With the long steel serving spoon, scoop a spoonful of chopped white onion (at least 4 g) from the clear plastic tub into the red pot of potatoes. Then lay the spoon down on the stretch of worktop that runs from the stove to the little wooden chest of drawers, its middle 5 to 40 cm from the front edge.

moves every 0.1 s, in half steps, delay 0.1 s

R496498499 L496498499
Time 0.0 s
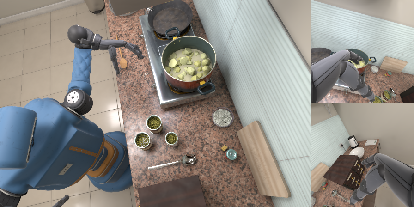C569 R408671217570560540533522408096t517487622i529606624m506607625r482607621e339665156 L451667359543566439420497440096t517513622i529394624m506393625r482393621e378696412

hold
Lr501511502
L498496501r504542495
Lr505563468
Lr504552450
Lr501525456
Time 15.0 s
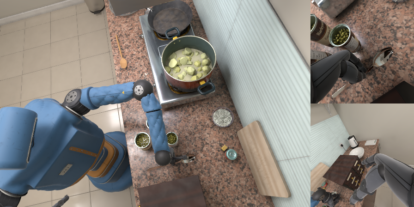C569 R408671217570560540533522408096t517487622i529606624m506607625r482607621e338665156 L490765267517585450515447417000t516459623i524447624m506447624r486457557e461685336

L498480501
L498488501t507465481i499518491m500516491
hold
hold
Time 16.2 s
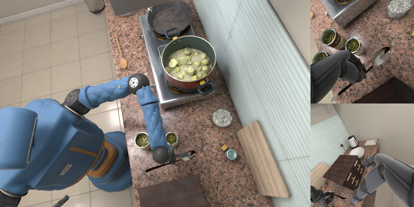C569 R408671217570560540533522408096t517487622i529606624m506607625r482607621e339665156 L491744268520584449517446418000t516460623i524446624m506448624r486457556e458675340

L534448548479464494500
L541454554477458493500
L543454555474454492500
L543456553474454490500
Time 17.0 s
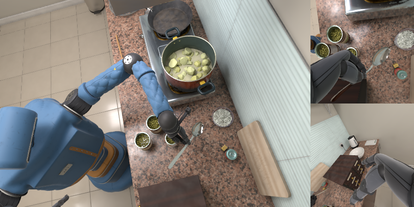C569 R408671217570560540533522408096t517487622i529606624m506607625r482607621e338665156 L510723288562560449547420463000t516459623i524446624m506448624r486457556e451675365

L544480526478454484500
L543484524479454482500
L543486522479454482500
L544486519478454484500
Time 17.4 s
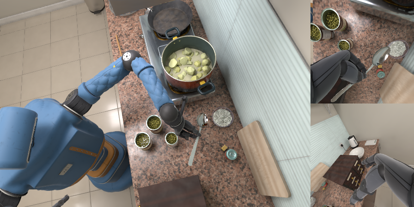C569 R408671217570560540533522408096t517487622i529606624m506607625r482607621e339665156 L521719295583544466544411494000t516459623i524446624m506448624r486457556e450677369

L552490517478454484500
L559494512476454485500
L570504509472456486500e517502467
L579510504470458487500e520504458
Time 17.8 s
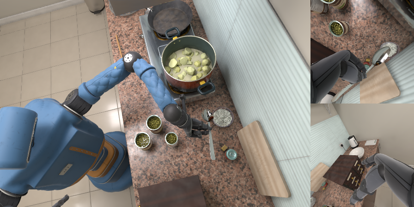C569 R408671217570560540533522408096t517487622i529606624m506607625r482607621e339665156 L534717300595529492530408523000t517459623i524446624m506448624r486457556e451678367

L583514502468460487500e524510450
L584514500468462487500
L580514499471464488500
L569512499474466490500
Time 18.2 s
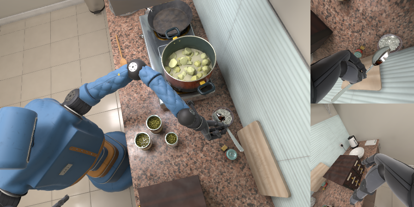C569 R408671217570560540533522408096t517487622i529606624m506607625r482607621e339665156 L553720302596521516510414551000t517459623i524446624m506448624r486457556e456680357

L548506499480476492500
L527502500487486494500
L510500499i498519490m500514492
hold
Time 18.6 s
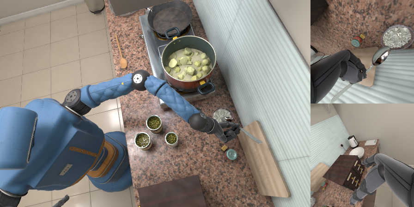C569 R408671217570560540533522408096t517487622i529606624m506607625r482607621e339665156 L565723303593519531494423564000t517459623i524446624m506448624r486457556e460684347

L496496499500500500500
hold
hold
hold
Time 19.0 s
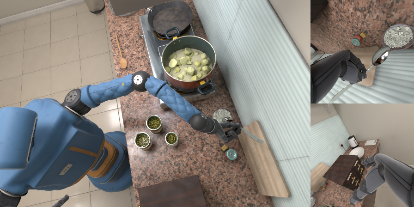C569 R408671217570560540533522408096t517487622i529606624m506607625r482607621e338665156 L565723303593519532493424564000t516460623i524447624m506448624r486457556e460684347

L495502504495502497500
L494510508491504492500
L490522516486504488500
L487530519480506483500
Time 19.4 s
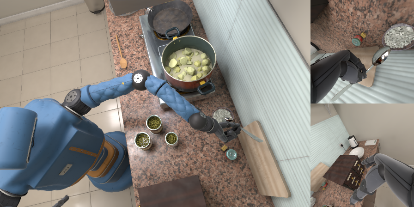C569 R408671217570560540533522408096t517487622i529606624m506607625r482607621e338665156 L565724303594518530492426567000t516460623i524447624m506448624r486457556e459685350

L487532519478508484500
L488530516482506489500
L491526511487504492500
L492522507492502494500
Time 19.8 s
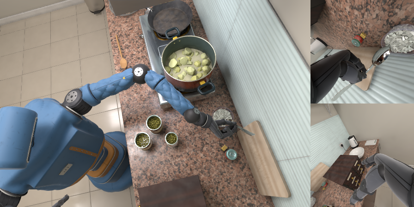C569 R408671217570560540533522408096t517487622i529606624m506607625r482607621e338665156 L563731307596512524488438577000t516460623i524447624m506448624r486457556e457692360

L494522506495500497500e501512502
L496522506
L497522503503500501500
L497524503507500502500
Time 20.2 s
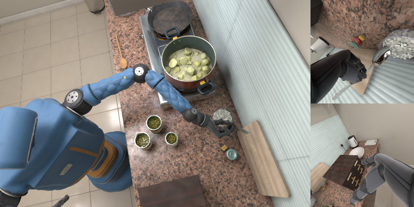C569 R408671217570560540533522408096t517487622i529606624m506607625r482607621e339665156 L562737308597510523487442580000t516460623i524447624m506447624r486457556e456695363

L499522503509502503500
L497522503512502505500
L497520503515504506500
L495520504519506506500
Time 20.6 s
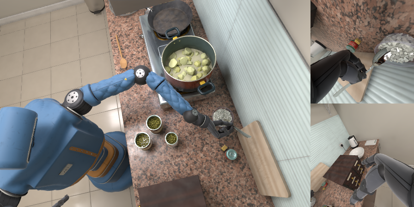C569 R408671217570560540533522408096t517487622i529606624m506607625r482607621e339665156 L562742309597511522490436576000t516460623i524448623m506447624r486457556e457696361

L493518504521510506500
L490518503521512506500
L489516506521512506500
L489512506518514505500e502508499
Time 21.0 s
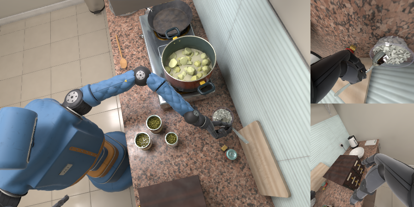C569 R408671217570560540533522408096t517487622i529606624m506607625r482607621e339665156 L562747309598513517498425566000t516460623i524448623m506447624r486457556e458694359

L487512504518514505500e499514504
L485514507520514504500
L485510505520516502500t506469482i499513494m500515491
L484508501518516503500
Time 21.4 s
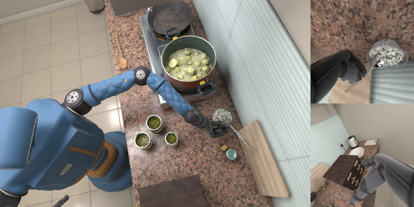C569 R408671217570560540533522408096t517487622i529606624m506607625r482607621e339665156 L559751310599514509507416554000t516453621i524450622m506450623r486457556e457695360

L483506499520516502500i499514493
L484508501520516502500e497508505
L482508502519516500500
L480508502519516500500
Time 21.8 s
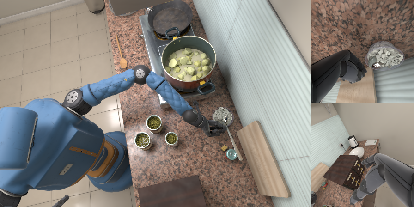C569 R408671217570560540533522408096t517487622i529606624m506607625r482607621e339665156 L557753310599516499515409539000t515453621i524449623m506450623r486457556e457695361

L482504502521516500500t506471483i499515493
L481502500520516498500t505477487i499511495m500510494r500499498
L481502500520514498500t503485491i499507497m500507496
L481502500520514498500t503492496i500503499m500503499r500499498e496508508
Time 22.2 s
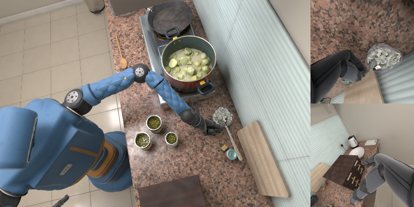C569 R408671217570560540533522408096t517487622i529606624m506607625r482607621e339665156 L553756310598516489518404523000t515453621i524448623m506450623r486457556e456695363

L483502499520514498500t502500499i500499501m500499501r500499498
L483502499520512496500t502504500i500496502m500497502r500500499
L485500499522512495500t501504500m500497501r500501502
L485500499522512495500m500497501r500502504
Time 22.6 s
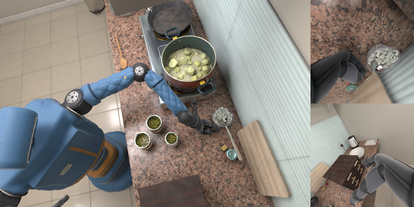C569 R408671217570560540533522408096t517487622i529606624m506607625r482607621e339665156 L550757310597517482518402506000t516456621i524446625m506448624r486456554e455696365

L487498498522510495500t501495499i500503499m500502499r500502505
L489498497523506494500t503480492i499511495m500510495r500501504
L492498494525504494500t500508502i500502500m500501501r500501509
L494496494523502493500t500506502e507508483
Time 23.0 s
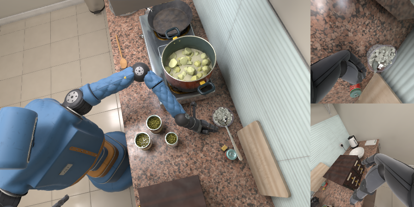C569 R408671217570560540533522408096t517487622i529606624m506607625r482607621e339665156 L547757309596517477514402488000t517455620i524446625m506448624r487459559e456695364

L496494495523500493500
L497492497525500494500t500502501i500501500
L499484496525500494500i500501500m500501500
L499476496523500493500t500500501
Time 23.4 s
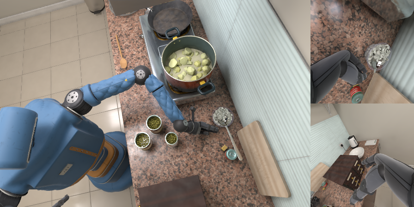C569 R408671217570560540533522408096t517487622i529606624m506607625r482607621e339665156 L547757308596516479510405469000t517461622i524447625m506447626r487459567e457696360

L501468497519500494500t500499501m500501499
L503462497513500496500t500498500
L508456498508500498500t500497500i500501499
L511454496t501488496i499508497m500506497r500500499
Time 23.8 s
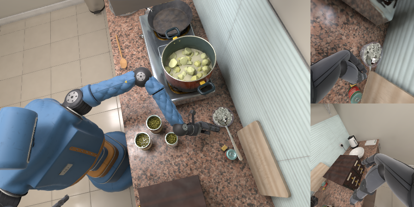C569 R408671217570560540533522408096t517487622i529606624m506607625r482607621e339665156 L548751308597515481506410456000t517461623i524447625m506449625r487459567e458693357

L511454496t503476489i499515494m500513493r500500497
L510456497t504472485i499517492m500514491
L508466498t503481491i499512495m500509495r500500497
L503476497t502490496i499507497m500504498r500500497
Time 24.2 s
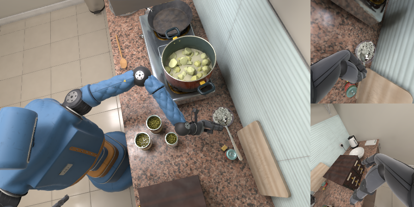C569 R408671217570560540533522408096t517487622i529606624m506607625r482607621e339665156 L551742307597516482506411455000t516456622i524449625m506452623r487459564e458691356

L499488498t501499499i500503499m500499500r500500497
Lt500503500i500500499m500498501r500500497
L498496501i500500499m500498501r500500497
Lr500499498
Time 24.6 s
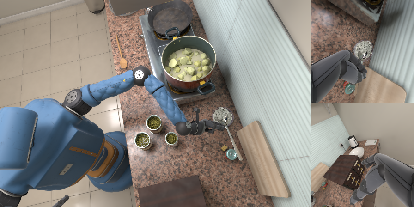C569 R408671217570560540533522408096t517487622i529606624m506607625r482607621e339665156 L551739307597515481506411455000t516459622i524448625m506451624r487459561e458690356

Li500501500r500499500
hold
Lr500500502
Lt500499500m500501500
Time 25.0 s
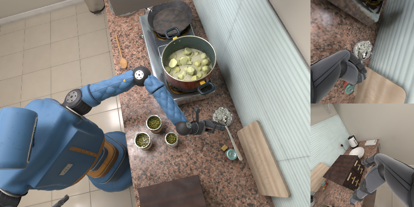C569 R408671217570560540533522408096t517487622i529606624m506607625r482607621e339665156 L552739307597515481506411455000t516460622i524448625m506450624r487458560e458690356

hold
Li500502500
hold
Lt501498500
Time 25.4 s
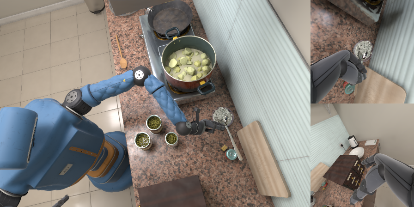C569 R408671217570560540533522408096t517487622i529606624m506607625r482607621e339665156 L552739307597515481506411455000t516460622i524448625m506450624r487459561e458690356

Li500502499m500501499
Li500502499
hold
hold
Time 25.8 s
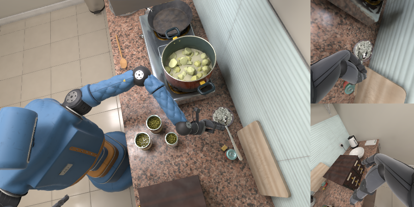C569 R408671217570560540533522408096t517487622i529606624m506607625r482607621e339665156 L552739307597515481506411455000t516460623i524449625m506450624r487459561e458690356

hold
hold
hold
hold
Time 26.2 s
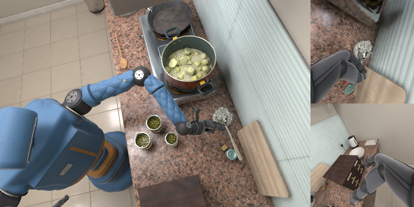C569 R408671217570560540533522408096t517487622i529606624m506607625r482607621e339665156 L552739307597515481506411455000t516460623i524449625m506450624r487459561e458690356

hold
hold
L495502497498494501500
L496508495494490502500t501501500i500499500m500497500r500501501
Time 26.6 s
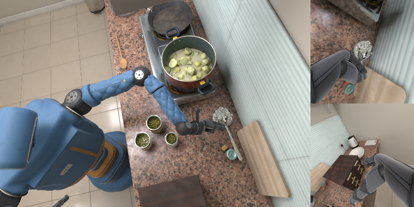C569 R408671217570560540533522408096t517487622i529606624m506607625r482607621e339665156 L552739307597515481506411455000t516460623i524449625m506450624r487459561e458690356

L497518490489484504500t500507501i501491501m500490501r500501504
L496524489483476506500t500512501i501487501m500486501r500501505e510506461
L496528487479472507500i501487500m500487501
L498530486480472509500m500492500r500500502
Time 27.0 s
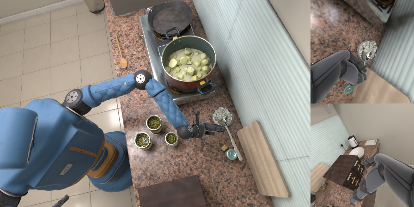C569 R408671217570560540533522408096t517487622i529606624m506607625r482607621e339665156 L551744305598517492513408464007t517466623i524442625m506442625r487460564e460691351

L503530489480472509500r500500501
L510528491480472509500
L515528493480472509500
L515526493481474506500
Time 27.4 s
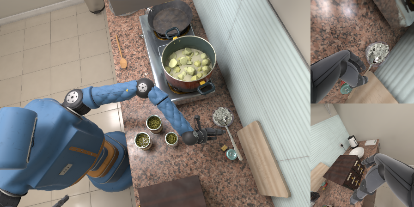C569 R408671217570560540533522408096t517487622i529606624m506607625r482607621e339665156 L553751303597524510525405483021t517472624i525434625m506434625r487460566e462695342

L511520496487482504500
L506510498490490503500
L502502499496494501500
L498498501
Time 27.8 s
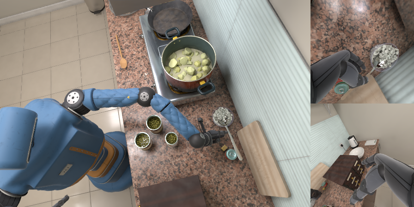C569 R408671217570560540533522408096t517487622i529606624m506607625r482607621e338665156 L556756303593529522530405497022t517472624i525434625m506434625r487460567e463699334

hold
hold
hold
L501498502
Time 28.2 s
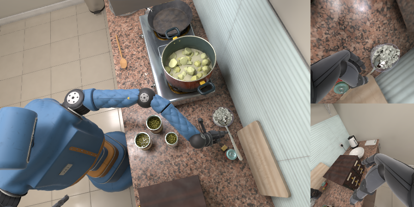C569 R408671217570560540533522408096t517487622i529606624m506607625r482607621e338665156 L556757303593529523531405498022t517472624i525434625m506434625r487460567e463699333

L507498502
L511502503
L516504503
L518504505
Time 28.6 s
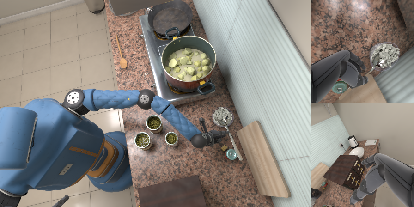C569 R408671217570560540533522408096t517487622i529606624m506607625r482607621e338665156 L558757303593529523531405498022t517472624i525434625m506434625r487460567e463700331

L516502505t500497500i500504500m500503500
L512502505t501495499i500503499m500502499
L505500503t501488497i500506498m500505498r500500498
L501498502t500498500i500502500m500501500r500500501
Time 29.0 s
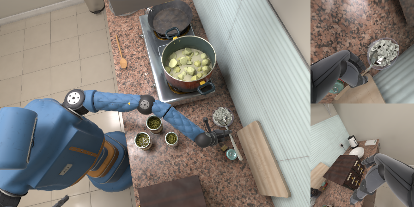C569 R408671217570560540533522408096t517487622i529606624m506607625r482607621e338665156 L562759304593529523531405498017t517470624i525436625m506436624r487460567e463703326

Lt500494498i500504499m500503499r500500499
Lt501490497i500506499m500505499r500500497
Lt500501501i500502501m500503501r500500501
Lt499503502i500501501m500502501r500500502
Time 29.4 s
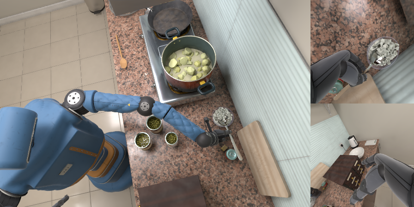C569 R408671217570560540533522408096t517487622i529606624m506607625r482607621e338665156 L563759304593529523531405498004t517461621i525441623m506440623r487460565e462704325

Lt499509503i500496501m500502502
Lm500504500
Lt500504500m500505500
Lm500506500
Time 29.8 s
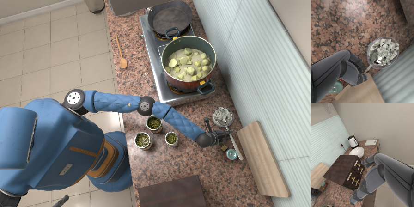C569 R408671217570560540533522408096t517487622i529606624m506607625r482607621e338665156 L563759304593529523531405498009t517467624i525439625m506443625r487460567e462704325

Lt501491498i500504499m500503499r500500499
Lt502477493i499511497m500508495r500500497
Lt504466485i499517493m500513491
Lt505469483i499516493m500515490r500500497
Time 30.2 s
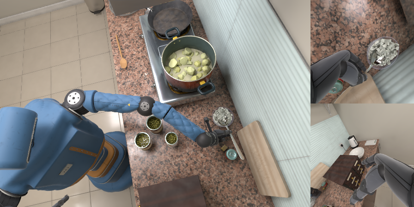C569 R408671217570560540533522408096t517487622i529606624m506607625r482607621e338665156 L563759304593529523531405498000t517461622i524442624m506447624r487460566e462704325

Lt505470484m500517490r500500497
Li499514494r500500497
Lr500500497
Lr500500497
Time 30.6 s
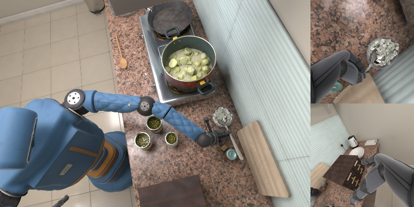C569 R408671217570560540533522408096t517487622i529606624m506607625r482607621e338665156 L563759304593529523531405498000t517458621i524445623m506447624r487460562e462704325

hold
Lm500518489r500499497
hold
hold
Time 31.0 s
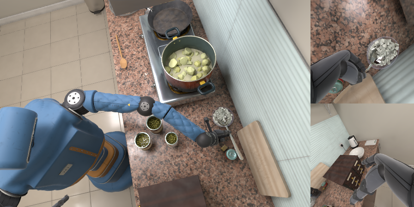C569 R408671217570560540533522408096t517487622i529606624m506607625r482607621e338665156 L563759304593529523531405498000t517458622i524445623m506447624r487459559e462704325

L494498500r500499499
hold
hold
hold
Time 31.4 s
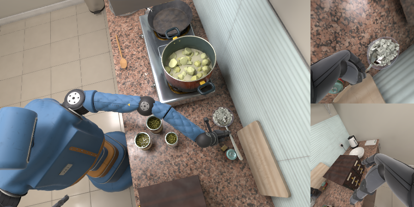C569 R408671217570560540533522408096t517487622i529606624m506607625r482607621e338665156 L563759304593529523531405498000t517458622i524445623m506447624r487458557e462704325

hold
hold
hold
hold
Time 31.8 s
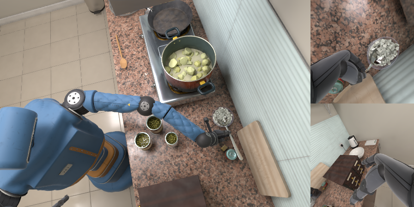C569 R408671217570560540533522408096t517487622i529606624m506607625r482607621e338665156 L563759304593529523531405498000t517458622i524445623m506447624r487458557e462704325

hold
hold
hold
hold
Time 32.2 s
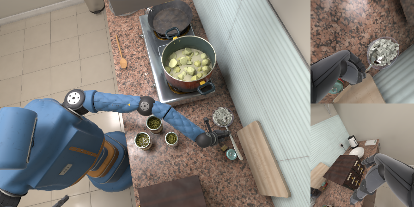C569 R408671217570560540533522408096t517487622i529606624m506607625r482607621e338665156 L563759304593529523531405498000t517458622i524445623m506447624r487458557e462704325

hold
hold
hold
hold
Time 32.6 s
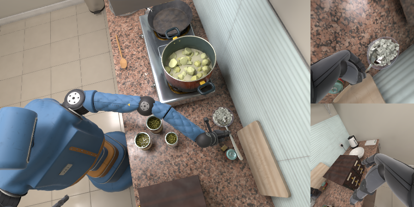C569 R408671217570560540533522408096t517487622i529606624m506607625r482607621e338665156 L563759304593529523531405498000t517458622i524445623m506447624r487458557e462704325

hold
hold
hold
hold
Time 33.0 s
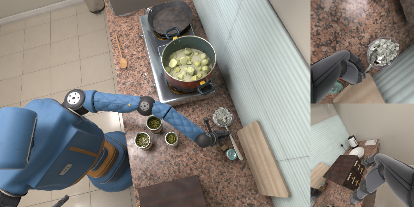C569 R408671217570560540533522408096t517487622i529606624m506607625r482607621e338665156 L563759304593529523531405498000t517458622i524445623m506447624r487458557e462704325

hold
hold
hold
hold
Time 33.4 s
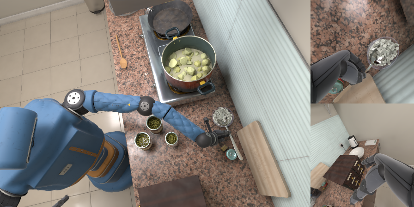C569 R408671217570560540533522408096t517487622i529606624m506607625r482607621e338665156 L563759304593529523531405498000t517458622i524445623m506447624r487458557e462704325

Lt505472485r500499499
hold
hold
hold
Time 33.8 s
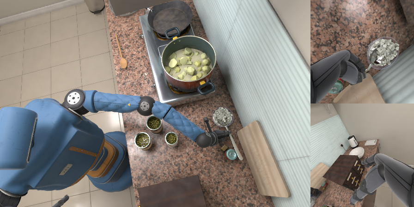C569 R408671217570560540533522408096t517487622i529606624m506607625r482607621e338665156 L563759304593529523531405498000t517458622i524445623m506447624r486457556e462704325

hold
hold
hold
L494494502499500498500
